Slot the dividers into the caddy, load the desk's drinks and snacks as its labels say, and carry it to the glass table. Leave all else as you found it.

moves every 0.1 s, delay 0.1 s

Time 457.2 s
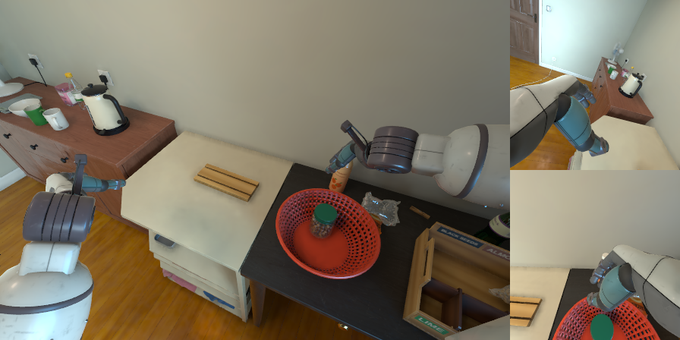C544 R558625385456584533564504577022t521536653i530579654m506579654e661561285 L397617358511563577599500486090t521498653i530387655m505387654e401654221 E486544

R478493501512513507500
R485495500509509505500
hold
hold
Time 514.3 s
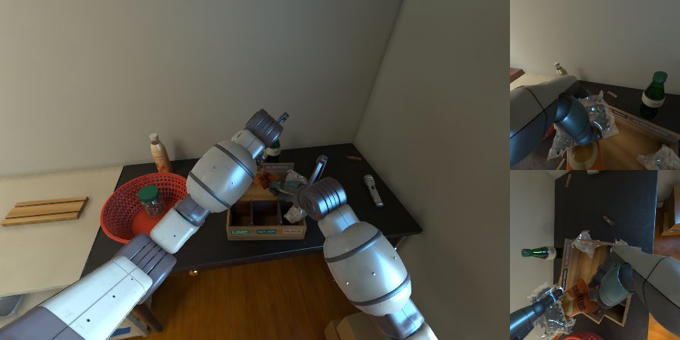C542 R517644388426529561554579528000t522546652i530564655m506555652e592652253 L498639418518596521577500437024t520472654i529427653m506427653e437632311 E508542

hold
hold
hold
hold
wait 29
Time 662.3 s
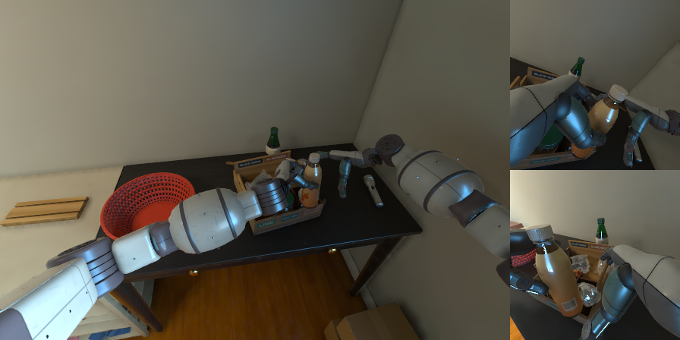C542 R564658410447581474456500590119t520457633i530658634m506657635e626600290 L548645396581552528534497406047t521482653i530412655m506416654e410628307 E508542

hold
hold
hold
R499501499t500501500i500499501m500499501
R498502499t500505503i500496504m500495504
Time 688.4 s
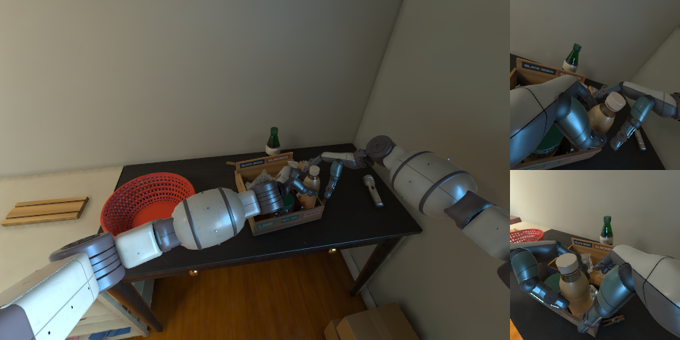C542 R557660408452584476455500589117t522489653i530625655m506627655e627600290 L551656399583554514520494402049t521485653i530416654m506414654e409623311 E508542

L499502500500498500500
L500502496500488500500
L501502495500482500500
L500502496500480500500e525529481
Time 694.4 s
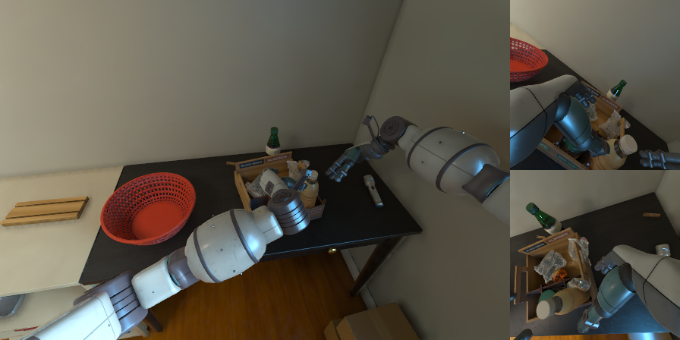C542 R574652410433564462515561578117t522489653i530625655m506627655e630584296 L527641396553554565580495440093t522500653i530386655m506386654e422642296 E508542

R505500499486513499500 L481494551e495482521
R505501498486513499500 L481496552499500502500e497483521
R505502497486513499500 L481496551500500503500e498483520
R504500497486513499500 L481495551500500503500e500482520
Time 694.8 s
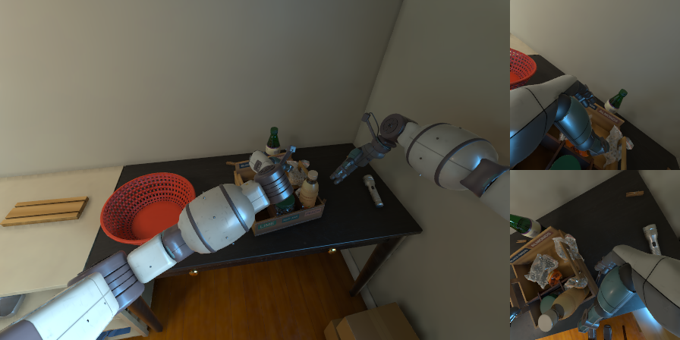C542 R576653409426557464529575560117t522489653i530625655m506627655e628582298 L519639417551557564580497440092t522498653i530386655m506386654e420634304 E508542

R504499498486513499500 L481495551500500502500e502481521
R504500498486513498500 L481497551499500502500e503481520
R505502497486513498500 L483501549499500502500e506483519
R506500498486513499500 L487504547500500502500e509484518
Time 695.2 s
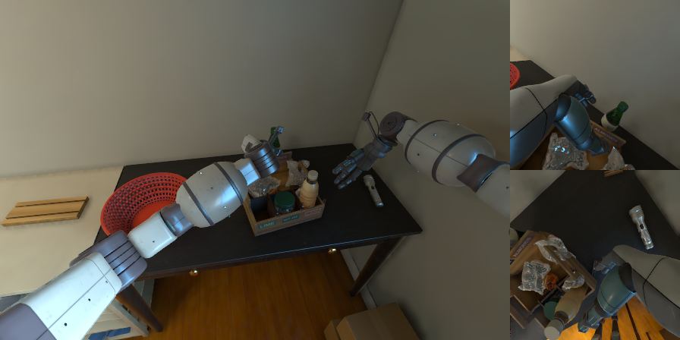C542 R578652408421552468540584537117t522489653i530625655m506627655e626581301 L512638438549560564580499439092t522498653i530386655m506386654e422627313 E508542

R505501497486513499500 L492514540
R504501497487512499500 L497521531
R502499498491507499500 L500516518
R501499499
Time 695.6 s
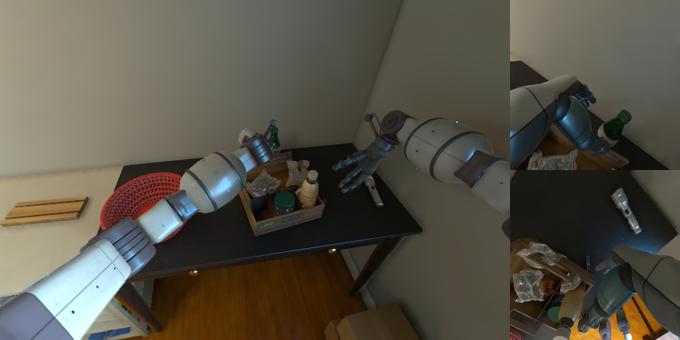C542 R579652407416547473545588515117t522489653i530625655m506627655e624580303 L509644452549560563579500439092t522498653i530386655m506386654e427624317 E508542

R500499500500500500500 L500500500
hold
hold
hold
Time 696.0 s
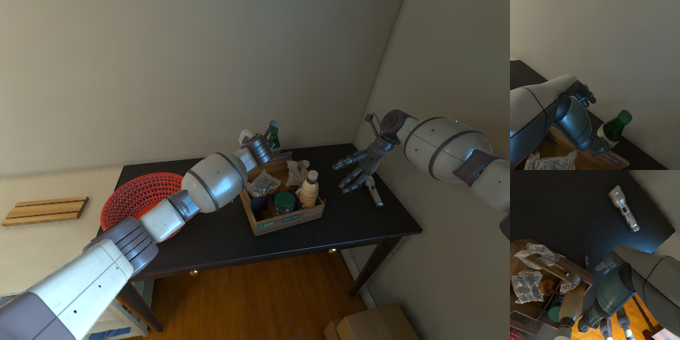C542 R579652407416547473545588515117t522489653i530625655m506627655e624580303 L509644452548560564580500440092t522498653i530386655m506386654e427624317 E508542

hold
L501501500
L501501500
hold
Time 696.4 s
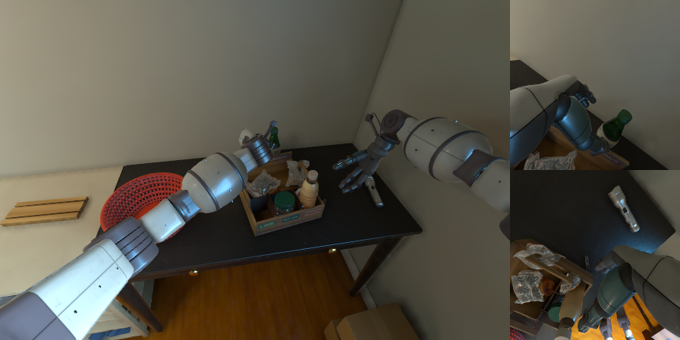C542 R579652407416547473545588515117t522489653i530625655m506627655e624580303 L510644452548560564580500440092t522498653i530386655m506386654e427624317 E508542

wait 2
Ri500503499
Rt500499500i500504499m500501500
Rt500498500m500502500
Rt500498499i500503499m500503500
hold
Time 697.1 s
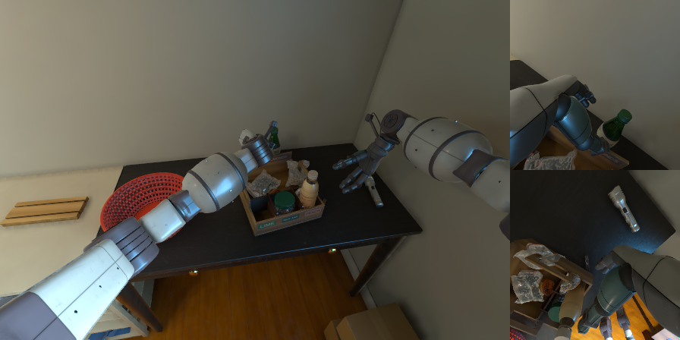C542 R579652407416547473545588515119t522487652i530629654m506629655e624580303 L510644452548560564580500440092t522498653i530386655m506386654e427624317 E508542

hold
hold
hold
Rt499507502i500497501m500496500 L506512509
Rt499510502i500493501m500493500 L512524518e523496507
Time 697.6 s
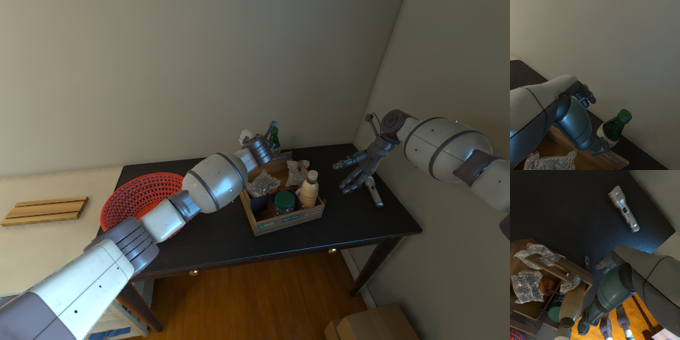C542 R579652407416547473545588515119t522487652i530630654m506630655e624580303 L510645452548560564580500440092t522498653i530386655m506386654e429624317 E508542

Rt500512502i500491501m500490500 L516528521e528495509
Rt500510500i500490500m499490500 L515521520
Ri500491500m499490500 L514519517
Ri500490500m500489500 L513516516
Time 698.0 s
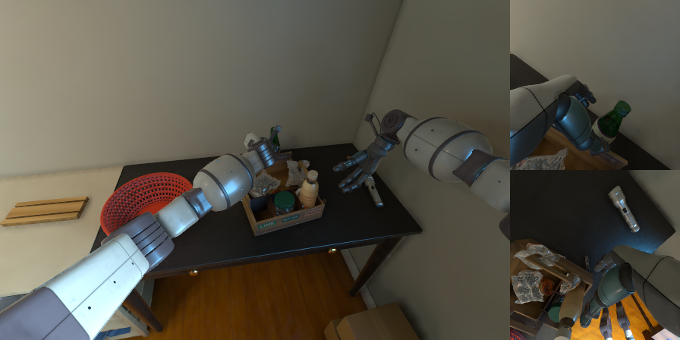C542 R579652407416547473545588515095t522502656i530617655m506618655e623580303 L515655460548560564580500439092t522498653i530386655m506386654e440622320 E508542

Rt500487498i500490500m500489500 L512515515
Ri500489500m500489500 L512515514
Ri500489500m500489500 L508510509
Ri500489500m500489500 L504503504
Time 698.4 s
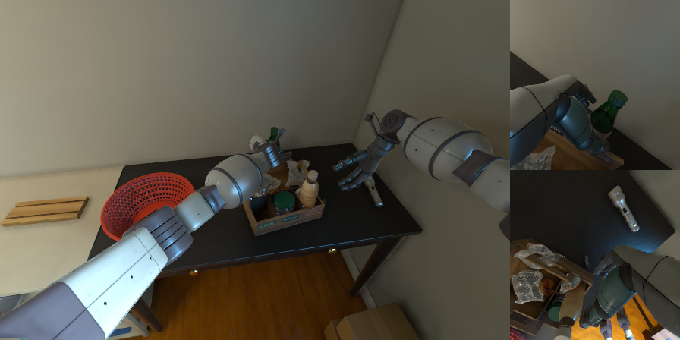C542 R579652407416547473545588515093t521491653i530604655m506604655e624580303 L520661467549560564579500439092t522498653i530386655m506386654e450619323 E508542

Ri500490500m500489500 L500500500
Ri500490500m500489500
Ri500494500m500495500
Ri500494500m500495500
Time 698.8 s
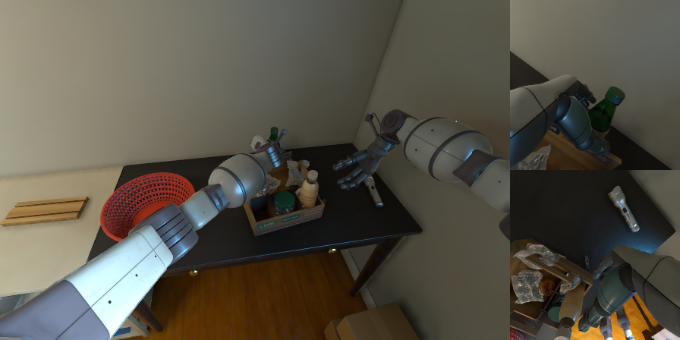C542 R579652407416547473545588515080t521490653i530591655m506590655e624580303 L521661467548560564580500439092t522498653i530386655m506386654e450619323 E508542

R500501499t500510502i500495499m500498499
Rt500502501i500498500m500498500
Rt500504500m500498500
Rt500504499m500499500
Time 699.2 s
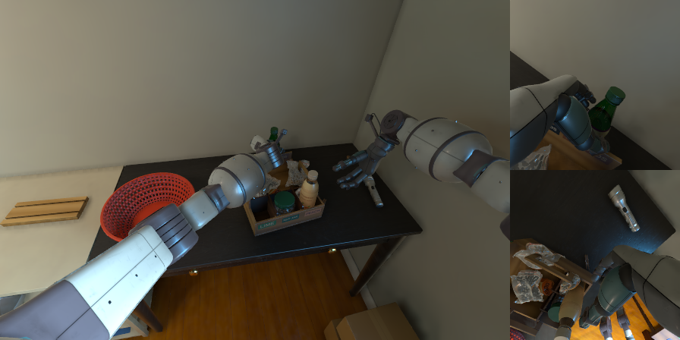C542 R579652407416547473545588515072t521494654i530586655m506587654e624580303 L521661467548560564580500440092t522498653i530386655m506386654e450619323 E508542

Rt500508499
Rt500510500i500499500
Rt500510500
Rt500511500
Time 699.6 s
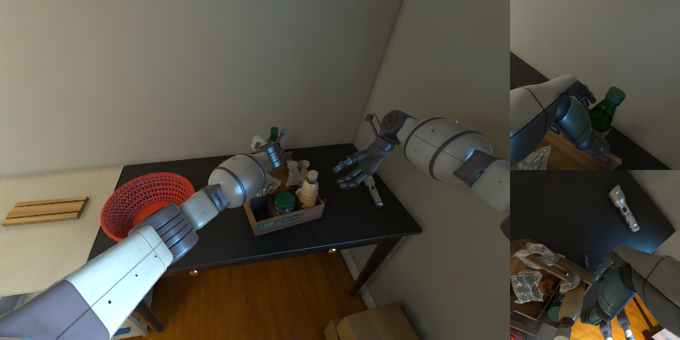C542 R579652407416547473545588515062t522504653i530586655m506586654e624580303 L521661467548560564580500440092t522498653i530386655m506386654e450619323 E508542

Rt500511500 Lt500498500m500501500
Rt500511500 Lt500495500i500503500m500505500
Rt500511500 Lt499494500i500504500
Rt500511500 Lt499495500m500505500
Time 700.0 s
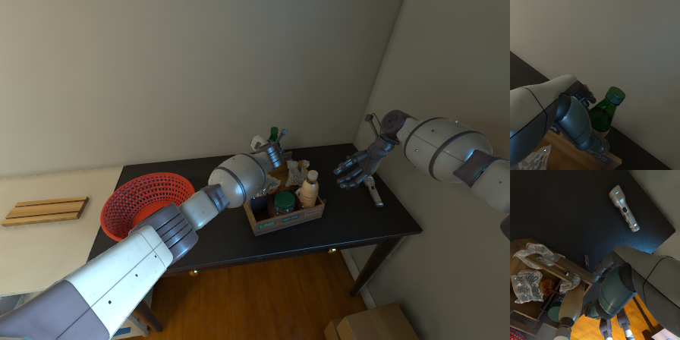C542 R579652407416547473545588515048t522518653i530586655m506586654e624580303 L521661467548560564580500440086t522495653i530388655m506389654e450619323 E508542

Rt500506500 Lt500495500i500504500m500505500
Rt500506500 Lt500495500i500504500m500505500
Rt500507499i500496499m500498500 Lt500496500i500504500m500505500
Rt501518496i500489497m500494498 Lt500496500i500504500m500505500
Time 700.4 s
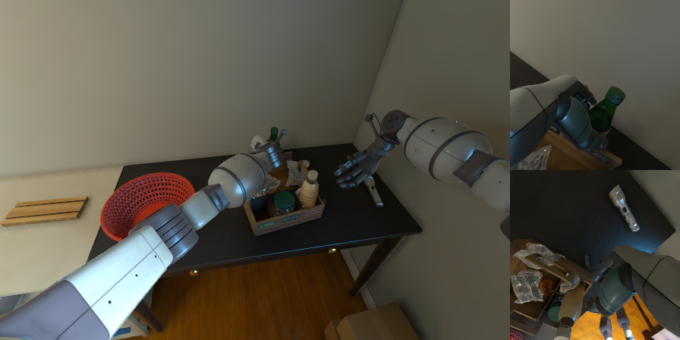C542 R579652407416547473545588515039t522527653i530586655m506586654e624580303 L521661467548560564580500440075t521489653i530393655m506395654e450619323 E508542

Rt499502500i500501500m500501500 Lt500496500i500504500m500505500
Rm500502501 Lt500496500i500504500m500505500
Lt500501500i500504500m500505500
Li500505500m500505500
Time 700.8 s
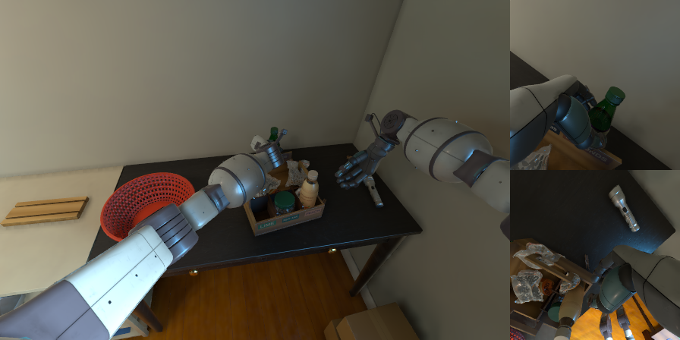C542 R579652407416547473545588515033t521532653i530585654m506586654e624580303 L521661467548560564580500439066t521486653i529398655m506401655e450619323 E508542

Li500505500m500505500
Rt500499500 Li500505500m500505500
Li500505500m500505500
Li500505500m500499500
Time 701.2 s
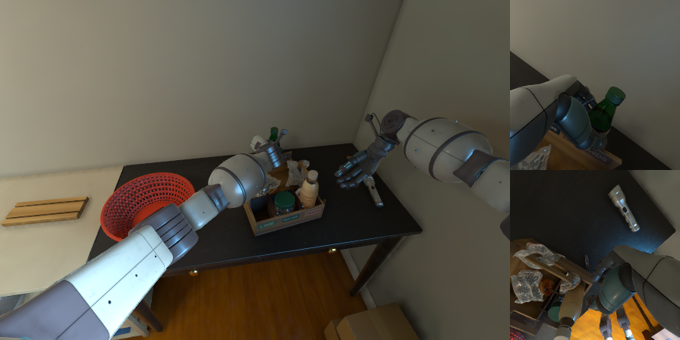C542 R579652407416547473545588515035t521530653i530586655m506586655e624580303 L521661467548560564580500440062t521488653i529404655m506406655e450619323 E508542

Li500506500m500499500
Li500502500
Lt500492500i500504499m500504499
Lt501486500i500507499m500506499
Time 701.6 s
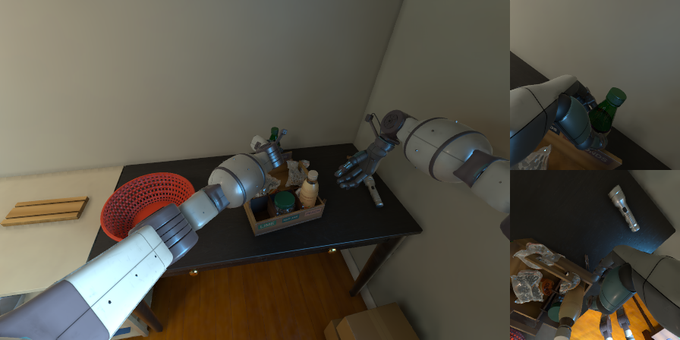C542 R579652407416547473545588515035t521530653i530586655m506586655e624580303 L521661467548560564580500440061t521488653i529407655m506406655e450619323 E508542

Lt501481499i500511498m500507499
hold
Lt501482498i500513498m500508499
hold
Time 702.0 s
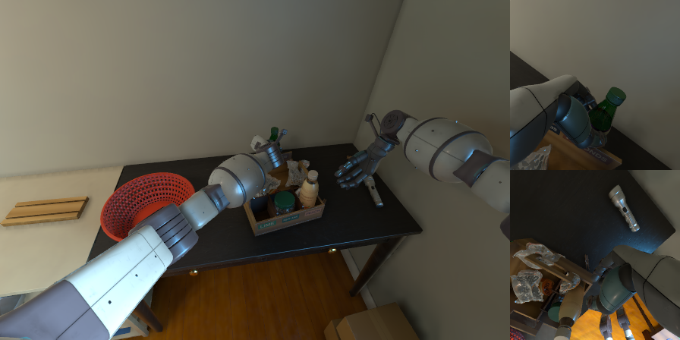C542 R579652407416547473545588515035t521530653i530586655m506586655e624580303 L521661467548560564580500440055t522484654i530408655m506408655e450619323 E508542

Lm500507498
hold
hold
hold
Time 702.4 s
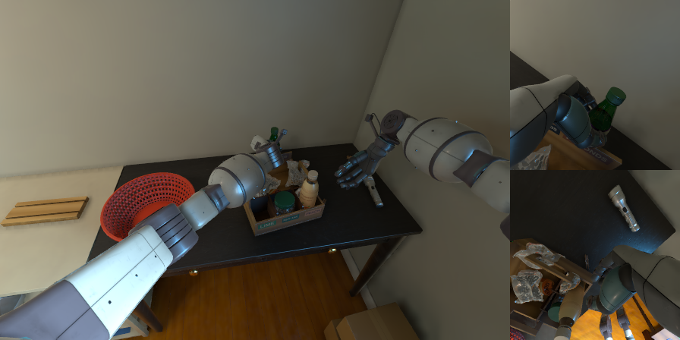C542 R579652407416547473545588515035t521530653i530586655m506586655e624580303 L521661467548560564580500440054t522484654i530409655m506410654e450619323 E508542

hold
hold
L500499500
L500495501
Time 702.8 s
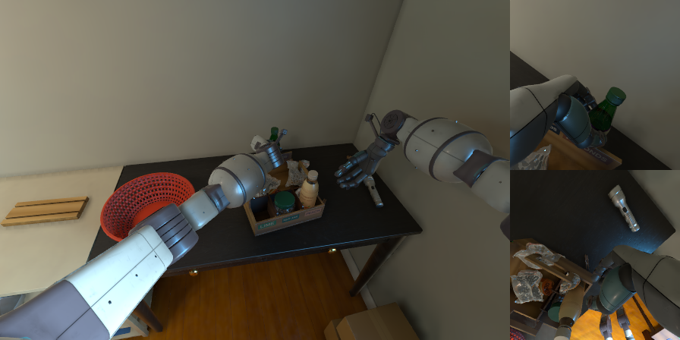C542 R579652407416547473545588515035t521530653i530586655m506586655e624580303 L521661467548560564580500440053t522484654i530410655m506410654e450619323 E508542

L500489502
L499479503e494493505
L499470502t501481497i500512497m500509498e491491507
L499462501t501485498i500512498m500508499e490490507
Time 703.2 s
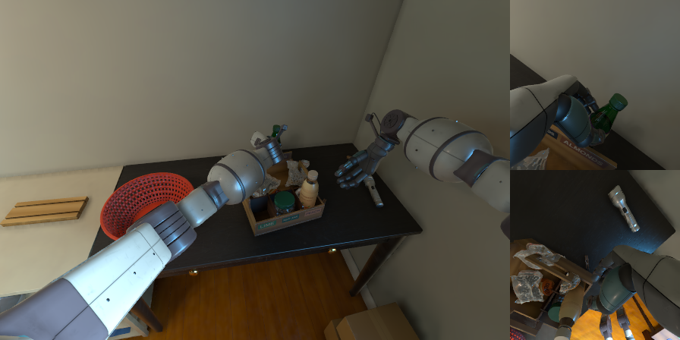C542 R579652407416547473545588515035t521530653i530586655m506586655e624580303 L520653468548560564580500440032t522470652i530419653m506416653e448617325 E508542

L500455500t500491499i500507499m500506500e490490507
L500449501t500495500i500505500m500505501e489488509
L500448501m500504500e491486510
L500448500i500503500m500504500e493485510
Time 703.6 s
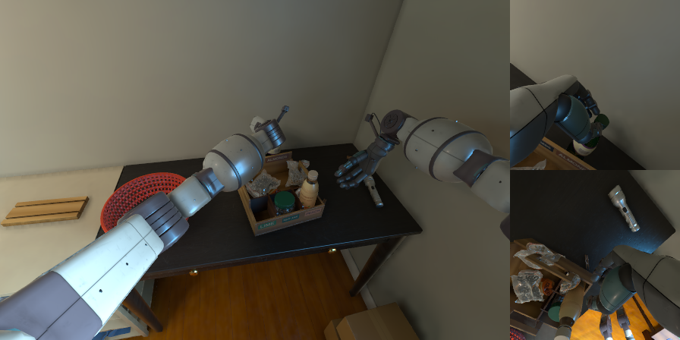C542 R579652407416547473545588515035t521530653i530586655m506586655e624580303 L520634468548560564580500440016t522461651i530427652m506423653e444612328 E508542

L500450500t500497500i500504500m500504500e495484509
L500466500t499505502i500494502m500498501
Lt499502502i500496502m500500501
L500501501t499499502i500500502m500503501
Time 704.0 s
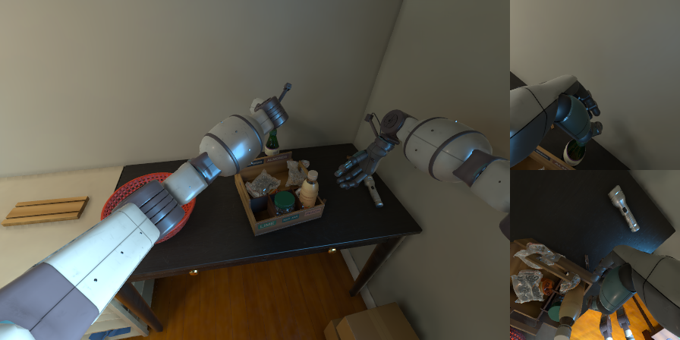C542 R579653407416547473545588515035t521530653i530586655m506586655e624580303 L520620468548560564580500440019t521463653i530424654m506424654e443608331 E508542

Lt500496501i500503501m500504501
Lt500494500i500505500m500505500
Lt500493500i500506500m500505500
L500499499t500494500i500506500m500505500
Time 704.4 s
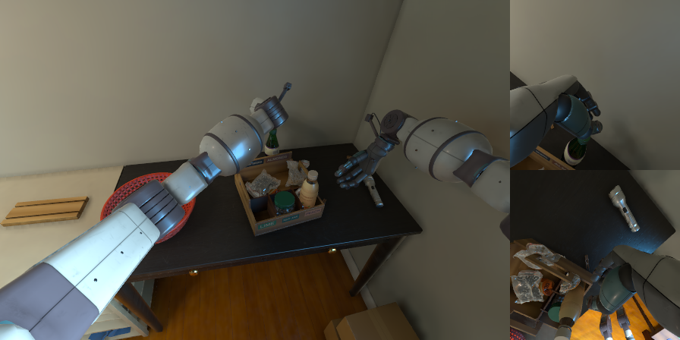C542 R579652407416547473545588515035t521530653i530586655m506586655e624580303 L520620468548560564580500440007t521457654i530430655m506430654e443608331 E508542

R500499500 L500499500t500495500i500506500m500505500
Lt500494500m500504500
Lt500497499i500502499m500501499
Lt501492498i500506498m500503499
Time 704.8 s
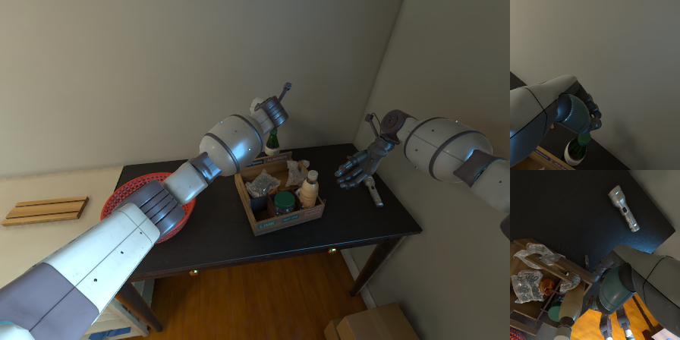C542 R579652407416547473545588515035t521530653i530586655m506586655e624580303 L520620468548560564580500440000t521451654i530435655m506435654e443608331 E508542

Lt501486495i500510496m500505498
Lt501485495i500510496
Lt501494498i500505498m500501500
Lt500499500i500502500m500499501
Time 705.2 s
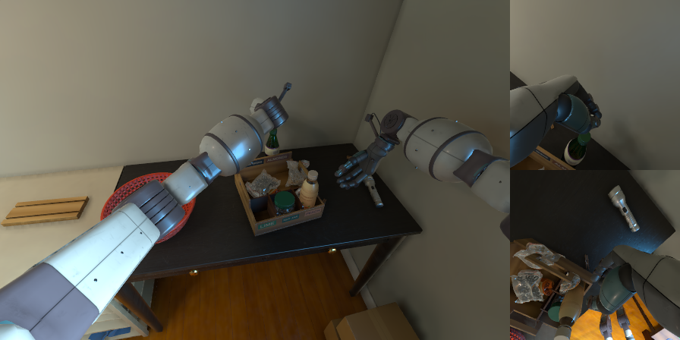C542 R579652407416547473545588515035t521530653i530586655m506586655e624580303 L520620468548560564580500440000t521449653i530436655m506438653e443608331 E508542

Lt500499499i500502499
hold
hold
L494506492t501500500i500499500m500497501
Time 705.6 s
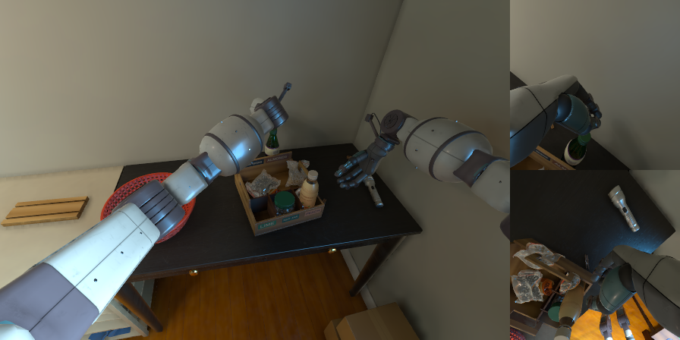C542 R579652407416547473545588515035t521530653i530586655m506586655e624580303 L520620468548560564580500440000t521450652i531435654m506438654e443608331 E508542

L488512484t500516502i501483503m500482503
L483516479t500538502i501468503m500460502
L483514480t500543500i499459500m500459500
L485514480t500532498i498472498e477513487
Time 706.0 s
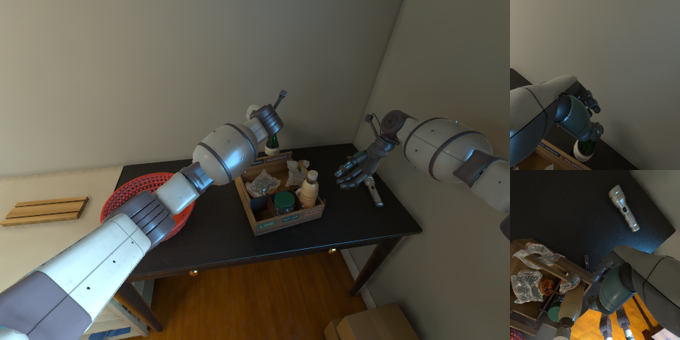C542 R579652407416547473545588515035t521530653i530586655m506586655e624580303 L515625461548560564580500440058t521482655i531405657m505402657e435614326 E508542

L486517481t500516498i499481497m500484498e477512487
L488518483
L489521487t500502500
L494521492i500499500
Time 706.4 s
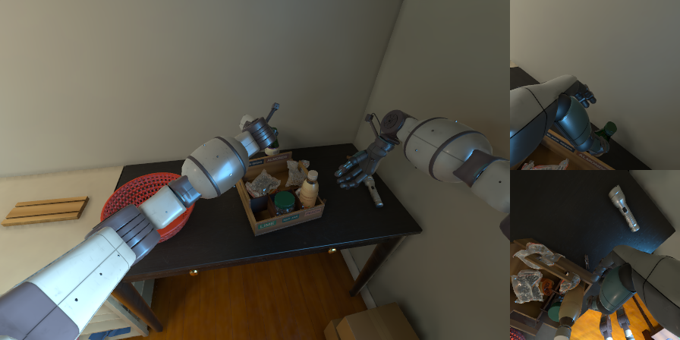C542 R579652407416547473545588515035t521530653i530586655m506586655e624580303 L510632454548560564580500440091t521498653i530386655m505386655e427620320 E508542

L497523497
L501522501
L502522503e504503498
L503521504e505502500
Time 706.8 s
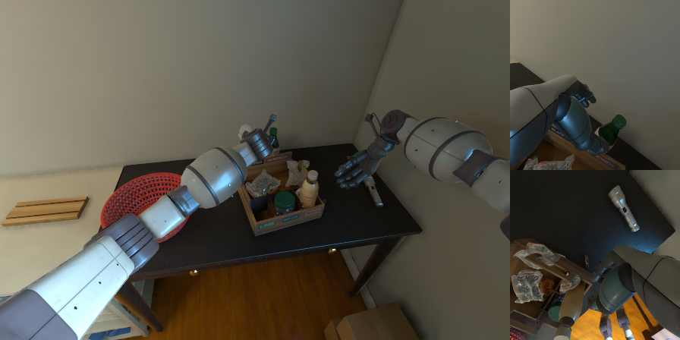C542 R579652407416547473545588515035t521530653i530586655m506586655e624580303 L509642454548560564580500440092t521498653i530386655m505386655e428623318 E508542

L503520505e507502500
L504521504e509504499
L504519504e508503499
L502512502
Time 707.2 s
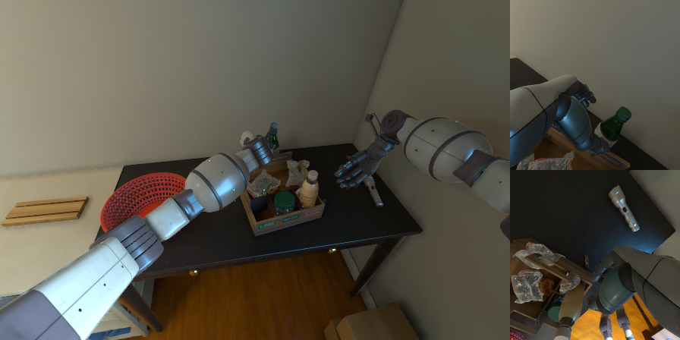C542 R579652407416547473545588515035t521530653i530586655m506586655e624580303 L511650456548560564580500439092t521498653i530386655m505386655e431624318 E508542

hold
L499499500
hold
hold
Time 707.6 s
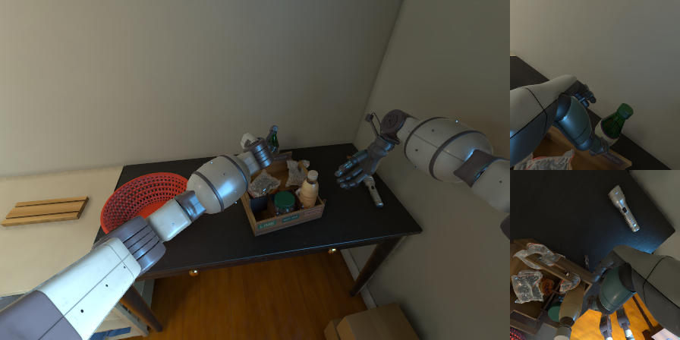C542 R579652407416547473545588515035t521530653i530586655m506586655e624580303 L511651456548560564580500440092t521498653i530386655m505386655e431624318 E508542

hold
hold
L501501501
L503504505
L507508509
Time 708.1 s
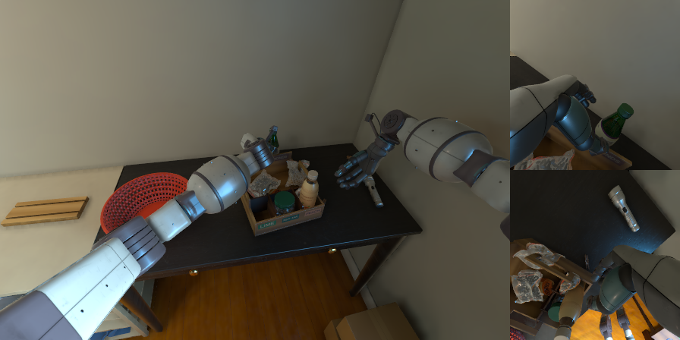C542 R579652407416547473545588515035t521530653i530586655m506586655e624580303 L511651456548560564580500440092t521498653i530386655m505386655e432624318 E508542

L509511511
L510512511
L508512511
L509510511
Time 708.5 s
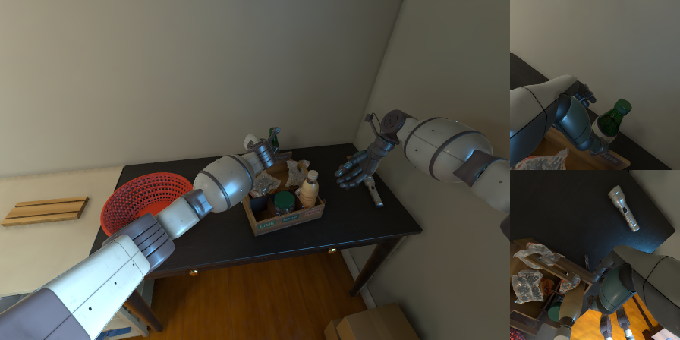C542 R579652407416547473545588515035t521530653i530586655m506586655e624580303 L514656460549560564580500439092t521498653i530386655m505386655e439623320 E508542

L508510511
L509510511
L509512511
L509511511
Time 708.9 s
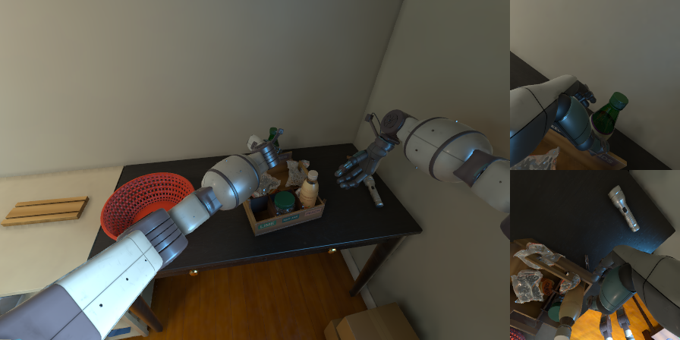C542 R579652407416547473545588515035t521530653i530586655m506586655e624580303 L518660465549560564579500439092t521498653i530386655m505386655e447621322 E508542

L505506507
hold
hold
hold
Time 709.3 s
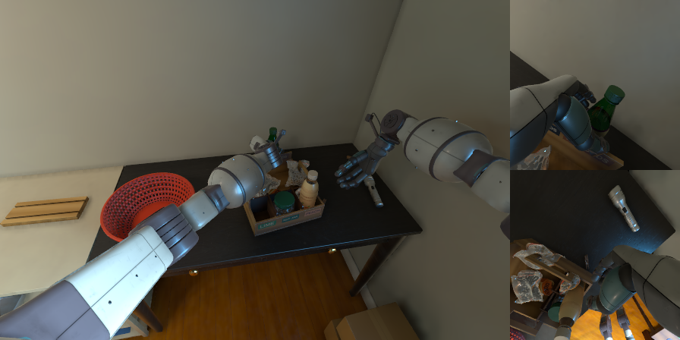C542 R579652407416547473545588515035t521530653i530586655m506586655e624580303 L520662468548560564580500439092t521498653i530386655m505386655e450619323 E508542

hold
hold
L502501502t500496500i500503500m500503500
L502500503t500494500i500505500m500505500
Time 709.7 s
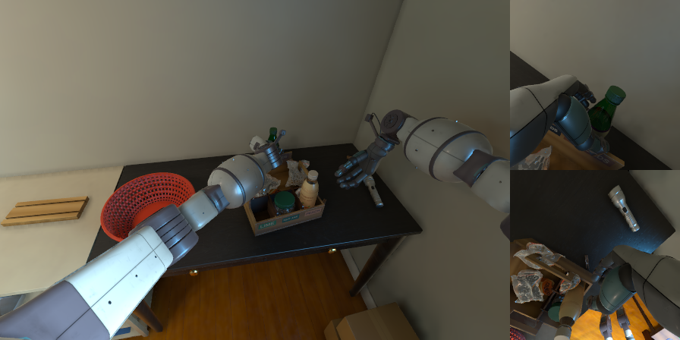C542 R579652407416547473545588515035t521530653i530586655m506586655e624580303 L520662468548560564580500440092t521498653i530386655m505386655e450619323 E508542

L502499502
Lt500495500i500505500m500505500
Lt500495500i500505500m500505500
Lt500495500i500505500m500505500
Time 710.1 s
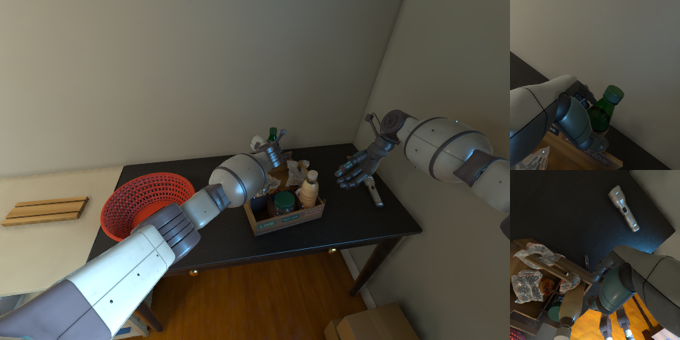C542 R579652407416547473545588515035t521530653i530586655m506586655e624580303 L520662468548560564580500440079t521492653i530392655m505392655e451619323 E508542

Lt500495500i500505500m500505500
Lt500501500i500505500m500505500
Lt500501500i500505500m500505500
Li500505500m500505500
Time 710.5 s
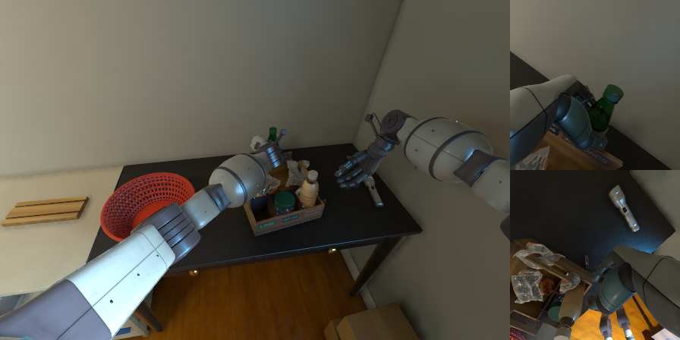C542 R579652407416547473545588515035t521530653i530586655m506586655e624580303 L520662468548560564580500440070t521489653i530399655m506398655e451619323 E508542

Li500505500m500505500
Li500505500m500505500
Li500505500m500506500
Li500505500m500506500
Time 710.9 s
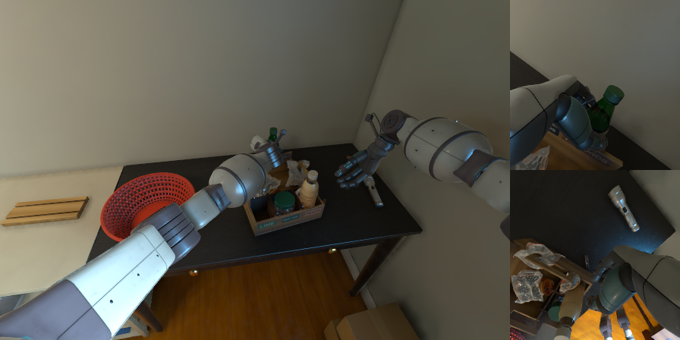C542 R579652407416547473545588515035t521530653i530586655m506586655e624580303 L520662468548560564580500440065t521490653i530405655m506405655e451619323 E508542

Li500505500m500506500
Li500505500m500500499
Lt500492500i500503499m500502499
Lt501481499i500507498m500505498
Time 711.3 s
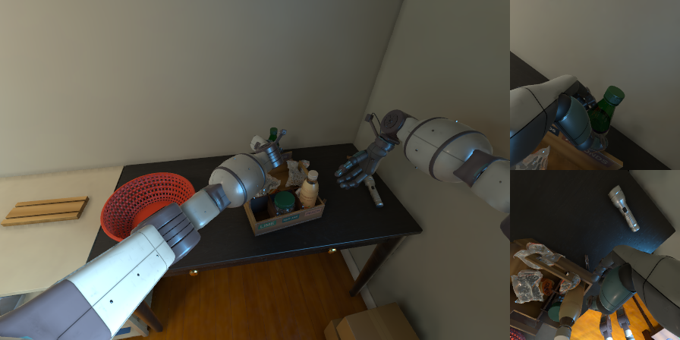C542 R579652407416547473545588515035t521530653i530586655m506586655e624580303 L520662468548560564580500440062t521491653i530410655m506408655e451619323 E508542

Lt501472497i499514497m500509498
Lt501472497i499516497m501510498
L499496502t501472496i500518496m501512497
L499492503e498494504
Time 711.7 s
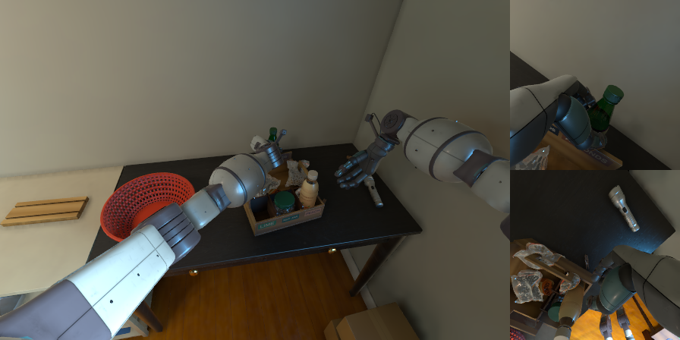C542 R579652407416547473545588515035t521530653i530586655m506586655e624580303 L520662468548560564580500440056t521486653i530410654m506409654e451619323 E508542

L499487503e496494504
L500483501t504473496e495495503
L500482499e494497502
L500482499
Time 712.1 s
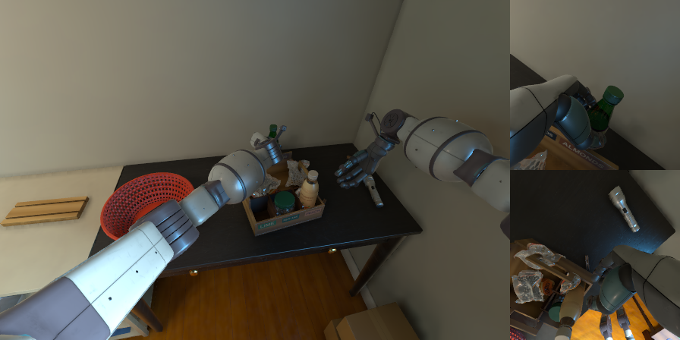C542 R579652407416547473545588515035t521530653i530586655m506586655e624580303 L520658469548560564580500440054t520485653i531411654m506409654e450617325 E508542

L500486499
hold
hold
L500499500
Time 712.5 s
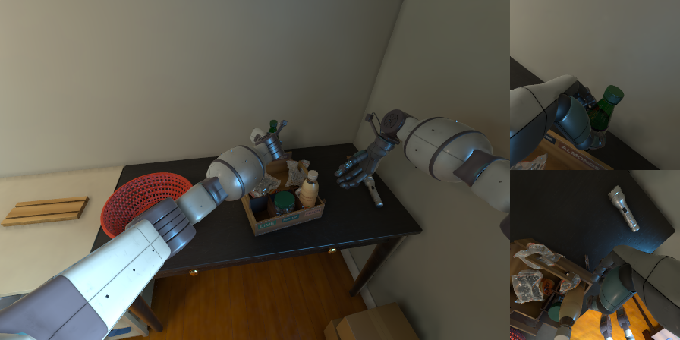C542 R579652407416547473545588515035t521530653i530586655m506586655e624580303 L520654469548560564580500440054t521485653i531411654m506410654e449617325 E508542

hold
hold
hold
L500498499
